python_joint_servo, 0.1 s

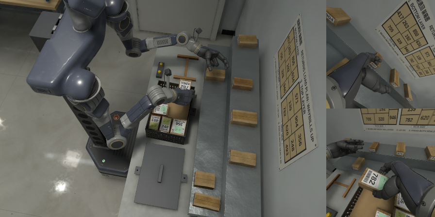R joints 18 19 -44 118 20 -81 51, 435 25 252, -4 62 -79, 100 0 -5, 55, tips 15 12 125, 24 82 125, 6 82 125, -10 42 56, -22 41 51. L joints 59 20 -53 99 54 -44 60, 588 179 283, 48 -86 -15, -83 -50 25, 85, tips 15 3 124, 24 -96 125, 6 -96 126, -10 -40 66, -21 -39 60. Torso joints 653. Base. Camera 448 -649 1312, -8 47 -88, 98 18 0
right.servo_j([0.305, 0.328, -0.772, 2.052, 0.358, -1.415, 0.895])
right.gripper.move(0.055)
right.move_thumb(0.015, 0.012, 0.125)
right.move_index(0.024, 0.082, 0.125)
right.move_middle(0.006, 0.082, 0.125)
right.move_ring(-0.010, 0.042, 0.056)
right.move_little(-0.022, 0.041, 0.051)
left.servo_j([1.030, 0.348, -0.920, 1.725, 0.938, -0.765, 1.053])
left.gripper.move(0.085)
left.move_thumb(0.015, 0.003, 0.124)
left.move_index(0.024, -0.096, 0.125)
left.move_middle(0.006, -0.096, 0.126)
left.move_ring(-0.010, -0.040, 0.066)
left.move_little(-0.021, -0.039, 0.060)
torso.move(0.653)
base.move(0.000, 0.000, 0.000)

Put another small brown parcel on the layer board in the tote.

right.servo_j([0.192, 0.293, -0.883, 2.079, 0.101, -1.490, 0.991])
right.gripper.move(0.040)
right.move_thumb(0.016, 0.023, 0.124)
right.move_index(0.023, 0.076, 0.125)
right.move_middle(0.006, 0.075, 0.124)
right.move_ring(-0.011, 0.042, 0.056)
right.move_little(-0.021, 0.041, 0.051)
left.servo_j([1.010, 0.407, -0.894, 1.739, 0.710, -0.817, 1.274])
left.move_thumb(0.015, 0.003, 0.125)
left.move_middle(0.006, -0.097, 0.126)
left.move_little(-0.022, -0.039, 0.059)
